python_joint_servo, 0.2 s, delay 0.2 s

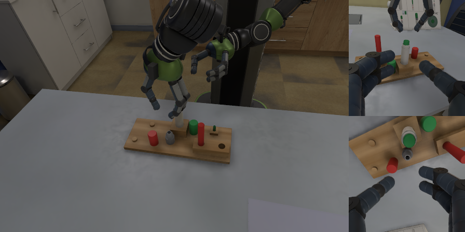R joints -26 37 46 -37 -98 -57, 631 -33 144, 12 -1 -99, 8 100 0, 33, tips 0 -26 146, 12 25 146, -12 24 146. L joints -34 -19 82 140 -26 -49, 452 1 138, 97 -17 -16, -17 -98 0, 34, tips 0 26 145, 12 -25 146, -12 -25 146. Torso joints 737. Base. Camera 978 182 520, -62 -34 -71, -41 91 -8
right.servo_j([-0.458, 0.640, 0.795, -0.651, -1.717, -0.987])
right.gripper.move(0.033)
right.move_thumb(0.000, -0.026, 0.146)
right.move_index(0.012, 0.025, 0.146)
right.move_middle(-0.012, 0.024, 0.146)
left.servo_j([-0.596, -0.336, 1.434, 2.439, -0.445, -0.852])
left.gripper.move(0.034)
left.move_thumb(0.000, 0.026, 0.145)
left.move_index(0.012, -0.025, 0.146)
left.move_middle(-0.012, -0.025, 0.146)
torso.move(0.737)
base.move(0.000, 0.000, 0.000)

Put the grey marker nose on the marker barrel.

right.servo_j([-0.458, 0.639, 0.798, -0.652, -1.719, -0.989])
right.move_middle(-0.012, 0.025, 0.146)
left.servo_j([-0.596, -0.384, 1.582, 2.277, -0.374, -0.674])
torso.move(0.704)
